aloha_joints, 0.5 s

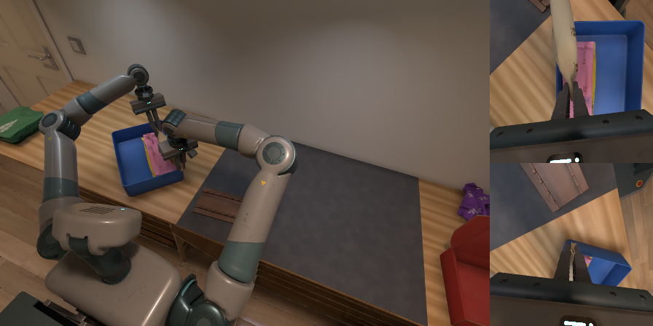R joints 124 7 -96 101 -64 72 34, 491 129 1045, 12 18 -98, -84 54 0, 7. L joints 108 48 -86 82 116 -107 -82, 611 320 1043, -14 -22 -96, -85 53 0, 7. Torso joints 570. Base. Camera -41 -351 1820, 63 25 -74, 40 -92 3
[1.884, 0.835, -1.504, 1.425, 2.019, -1.864, -1.425, 0.06, 2.164, 0.116, -1.674, 1.756, -1.122, 1.262, 0.593, 0.05, 0.570, 0.000, 0.000, 0.000]

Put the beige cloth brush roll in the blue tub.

[1.959, 0.942, -1.643, 1.317, 2.002, -1.916, -1.744, 0.05, 2.182, -0.153, -1.666, 1.539, -1.105, 1.247, 0.721, 0.05, 0.570, 0.000, 0.000, 0.000]
